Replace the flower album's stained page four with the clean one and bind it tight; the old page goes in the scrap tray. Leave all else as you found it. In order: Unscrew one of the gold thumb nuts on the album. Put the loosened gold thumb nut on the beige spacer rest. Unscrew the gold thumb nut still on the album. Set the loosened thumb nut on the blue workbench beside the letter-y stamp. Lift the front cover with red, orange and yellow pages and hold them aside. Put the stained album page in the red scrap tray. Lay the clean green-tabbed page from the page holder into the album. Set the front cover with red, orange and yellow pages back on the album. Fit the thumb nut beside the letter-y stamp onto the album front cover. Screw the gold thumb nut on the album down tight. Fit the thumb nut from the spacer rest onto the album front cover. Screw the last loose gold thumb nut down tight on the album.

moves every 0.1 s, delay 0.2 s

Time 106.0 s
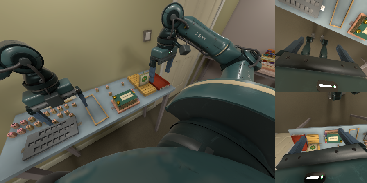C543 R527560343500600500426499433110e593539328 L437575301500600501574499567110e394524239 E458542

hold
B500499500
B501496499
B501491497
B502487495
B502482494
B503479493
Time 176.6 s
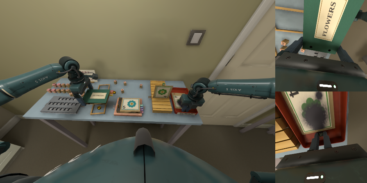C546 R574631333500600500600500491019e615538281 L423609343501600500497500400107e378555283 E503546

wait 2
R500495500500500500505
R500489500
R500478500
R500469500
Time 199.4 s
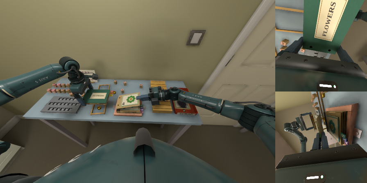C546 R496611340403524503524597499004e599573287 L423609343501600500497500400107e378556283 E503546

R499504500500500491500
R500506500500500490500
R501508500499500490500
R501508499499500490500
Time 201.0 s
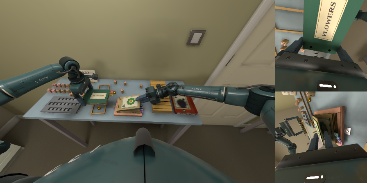C546 R497616340413550503550587498020e599559294 L423609343501600500497500400107e378556283 E503546

R522499499
R522497499
R522493499
R522487499
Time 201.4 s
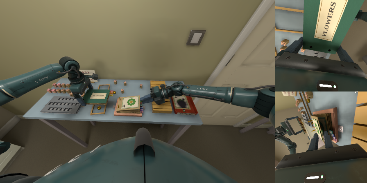C546 R505615340413550503550587497020e603557291 L423609343501600500497500400107e378556283 E503546

R522484499
R518486499
R512490499
R506495500
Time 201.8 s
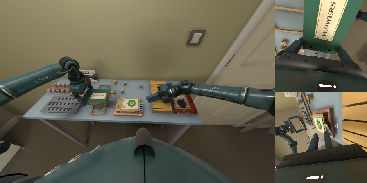C546 R514611340413550503550587497020e609555286 L423609343501600500497500400107e378556283 E503546

hold
hold
L506500500
L512500500
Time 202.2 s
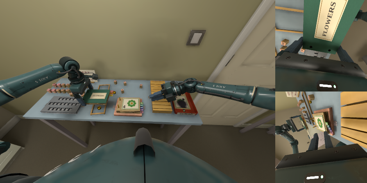C546 R517608339413550503550587497020e611553284 L423609343501600500497500400107e378556283 E503546

L523501499
L533501498
L542501498
L547501499501500500500
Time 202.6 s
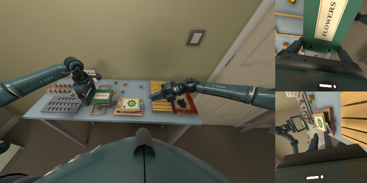C546 R517608339413550503550587497020e611553284 L430609343501600500497500400107e380556285 E503546

L549501498
L549501498
L549501498
L547501498
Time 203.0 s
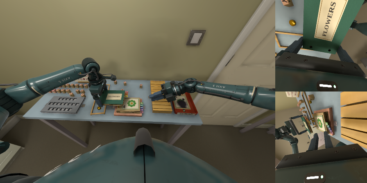C546 R517608339413550503550587497020e611553284 L449610342501600500497500400107e388560294 E503546

L540501498
L531501499
L519503499
L509506499
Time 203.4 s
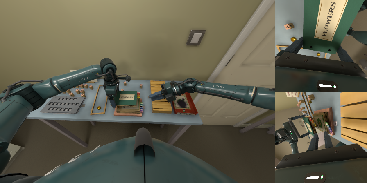C546 R517608339413550503550587497020e611553284 L467610341501600500497500400107e401563302 E503546

L503508500
L501507500
L500504500
hold
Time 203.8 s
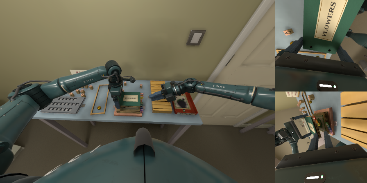C546 R517608339413550503550587497020e611553284 L471613341501600500497500400107e405564304 E503546

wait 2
L500501500
L500503500
L500504500
L500503500
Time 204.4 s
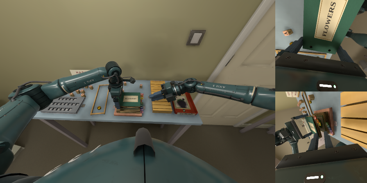C546 R517608339413550503550587497020e611553284 L471613341501600500497500400107e405565304 E503546

L500504500
L500505500
L500506500
L500505500
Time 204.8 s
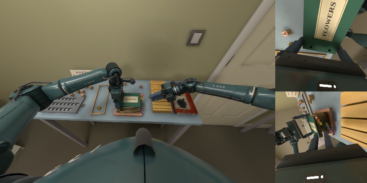C546 R517608339413550503550587497020e611553284 L471615341501600500497500400107e405565304 E503546

L500505500
L500506500
L500506500
L500506500
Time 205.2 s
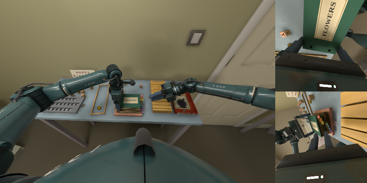C546 R517608339413550503550587497020e611553284 L471617341501600500497500400107e405566304 E503546

L500505500
L500505500
L500504500
L500503500
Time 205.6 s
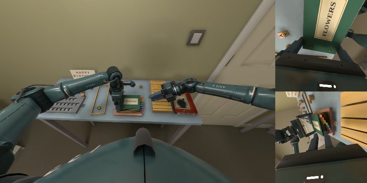C546 R517608339413550503550587497020e611553284 L471620341501600500497500400107e405568303 E503546

hold
hold
hold
L500500500500501500510
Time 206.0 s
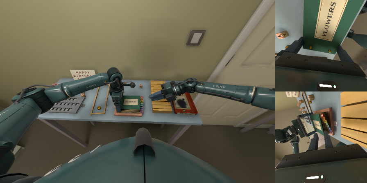C546 R517608339413550503550587497020e611553284 L471621341501600500497500400107e405568303 E503546

hold
L500498500
L500493500
L500486500e499491503
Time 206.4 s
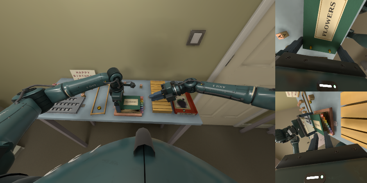C546 R517608339413550503550587497020e611553284 L471621341501600500496500400110e405568303 E503546

L500479500
L500478501500499500460
L499484502500499500460
L496491507500498500460
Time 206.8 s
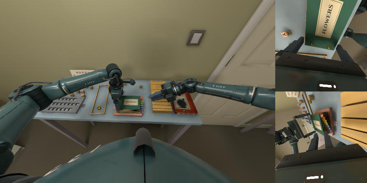C546 R517608339413550503550587497020e611553284 L471615341501600500496500400110e405565304 E503546

L491496516500496500460
L486499526500493500460
L481500536500491500460
L477500543500490501467
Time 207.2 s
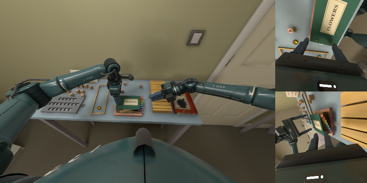C546 R517608339413550503550587497020e611553284 L469611345501600500501500400075e405563305 E503546

L475500546500489501500
L477501544500489500500
L480502537501490500500
L485508528501491500500
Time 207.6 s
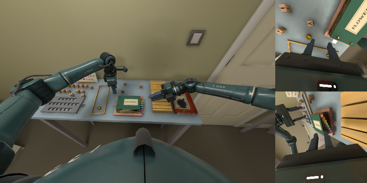C546 R517608339413550503550587497020e611553284 L459611363501600499516499401039e408561307 E503546

L491519517501492501500
L496526509500493501500
L499525503500495501500
L499517500
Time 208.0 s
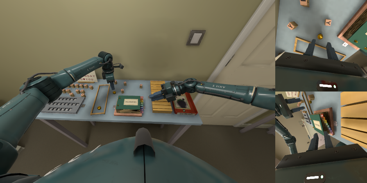C546 R517608339413550503550587497020e611553284 L454617373500600500528500404038e413560309 E503546

L500508500501499500500
hold
L500500500
hold
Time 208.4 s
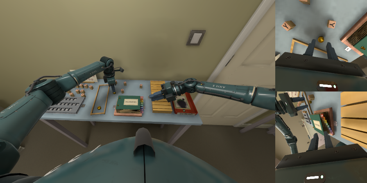C546 R517608339413550503550587497020e611553284 L454623374500600500532500405038e415563309 E503546

hold
L500507500
L500514500
L500518500
L500515500
L500512500
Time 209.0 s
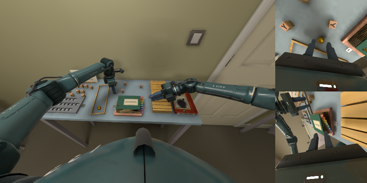C546 R517608339413550503550587497020e611553284 L454625374500600500532500405038e416564309 E503546

L500509500
L500505500
L500502500
hold
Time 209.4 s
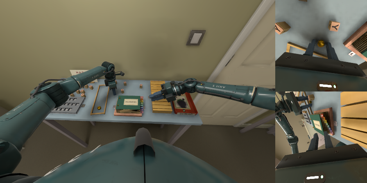C546 R517608339413550503550587497020e611553284 L454631374500600500532500405038e417567309 E503546

L500500500500500500476
hold
hold
hold
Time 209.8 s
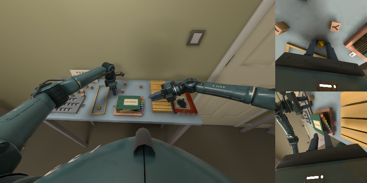C546 R517608339413550503550587497020e611553284 L454631374500600500532500405030e417567309 E503546

hold
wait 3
L500487500
L500474500
L500463500
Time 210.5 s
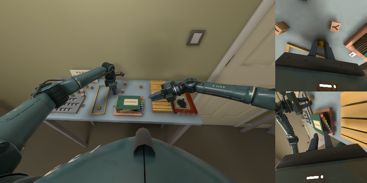C546 R517608339413550503550587497020e611553284 L454631374500600500532500405023e417567309 E503546

L501461499
L503462497500502500500
L506468492
L513481483499502500500
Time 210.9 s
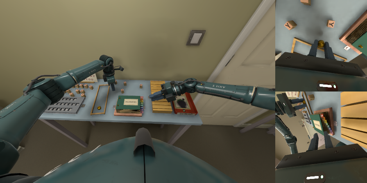C546 R517608339413550503550587497020e611553284 L454618373500600500532500405023e414561309 E503546

L520493475
L525501466500502500500
L528501462500502500500
L527501463499502500500
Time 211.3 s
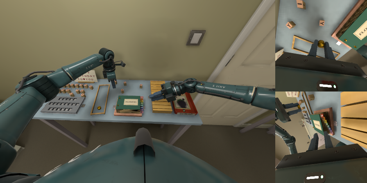C546 R517608339413550503550587497020e611553284 L459609367500600500529500404023e411559309 E503546

L523501469499502500500
L516501479
L510500487
L505500494
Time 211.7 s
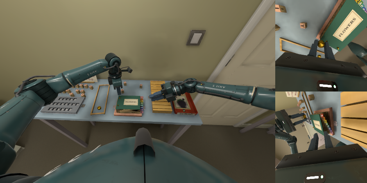C546 R517608339413550503550587497020e611553284 L469609352500600500526500404023e410562307 E503546

hold
hold
hold
L499501500
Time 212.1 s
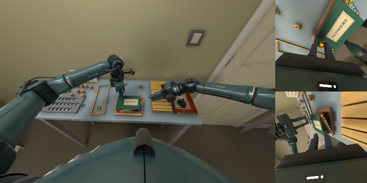C546 R517608339413550503550587497020e611553284 L472609349500600500526500403023e410563307 E503546

hold
L498502500
L497503499
L496505499
L496505499
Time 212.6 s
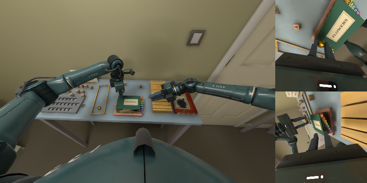C546 R517608339413550503550587497020e611553284 L472610349500600500526500403023e410563307 E503546

L497505499
L497504499
L497504499
L498504499
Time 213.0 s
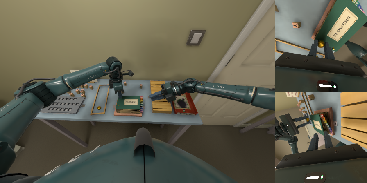C546 R517608339413550503550587497020e611553284 L470612348500600500526500403023e408564306 E503546

L498503499
L499502500
L499502500
L500503500
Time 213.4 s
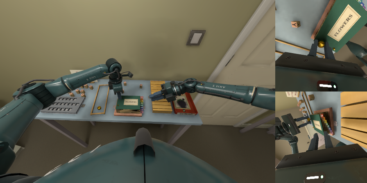C546 R517608339413550503550587497020e611553284 L469614348500600500526500403023e408564306 E503546

L500504500
L500505500
L500504500
L500502500
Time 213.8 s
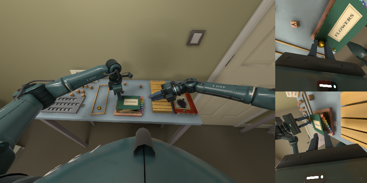C546 R517608339413550503550587497020e611553284 L469615348500600500526500403023e407565305 E503546

hold
hold
L500501500500523500507
L500501500500547500500
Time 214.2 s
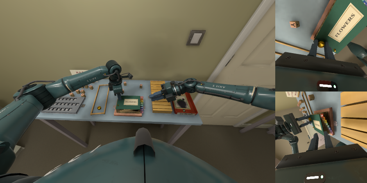C546 R517608339413550503550587497020e611553284 L469616348500600500526500403023e407565305 E503546

L500501500499558500500
L500501500499558500500
L500501500499558500500
L500501500499558500500
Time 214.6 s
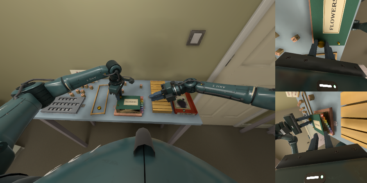C546 R517608339413550503550587497020e611553284 L469616348500600500464500407023e407564306 E503546

L500501500499558500500
L500501500499558500500
L500501500499558500500
L500501500499558500500
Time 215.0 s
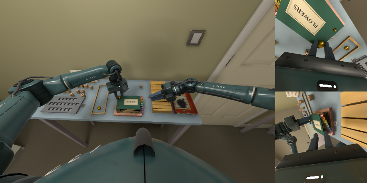C546 R517608339413550503550587497020e611553284 L469616348500600500407500464023e407561306 E503546

L500501500499558500500
L500501500499558500500
L499501500499558500500
L499500500499558500500
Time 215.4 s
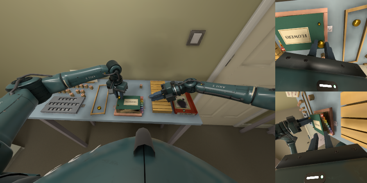C546 R517608339413550503550587497020e611553284 L469616348500600500410500544023e406559307 E503546

L499500500499558500500
L500501500499558499500
L500501500499558499500
L500501500499558500500
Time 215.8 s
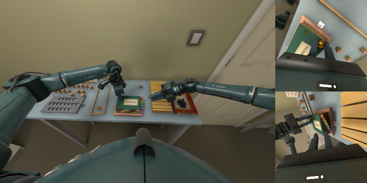C546 R517608339413550503550587497020e611553284 L469616348500600500472499596023e406557307 E503546

L500501500499558500500
L500501500499558500500
L500501500499558500500
L500501500499558500500
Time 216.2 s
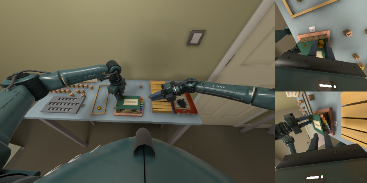C546 R517608339413550503550587497020e611553284 L469616348500600501552499585023e406555307 E503546

L500501500499558501500
L500501500499558501500
L500500500499558501500
L500500500499558500500
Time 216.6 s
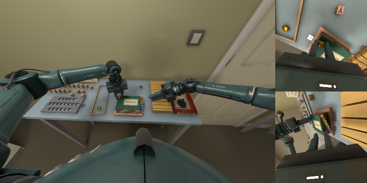C546 R517608339413550503550587497020e611553284 L469616348500600501598500519023e406554308 E503546

L500500500499558500500
L500500500499554500510e500493501
L500500500499535500508
L500500500500514500500
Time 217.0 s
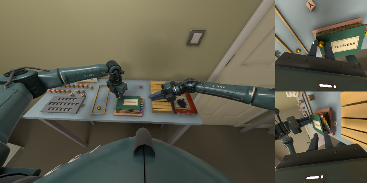C546 R517608339413550503550587497020e611553284 L469616348500600500581500441024e406552308 E503546

L500500500
L500500500500496500500
L500500500500477500500
L500500500500456501500
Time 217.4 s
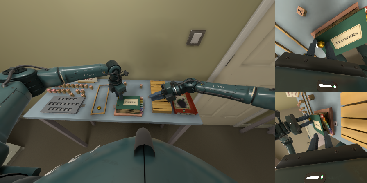C546 R517608339413550503550587497020e611553284 L469616348500600500566500425031e406551308 E503546

L500500500500444501500
L500500500501442500500
L500500500501441500500
L500500500501442500500
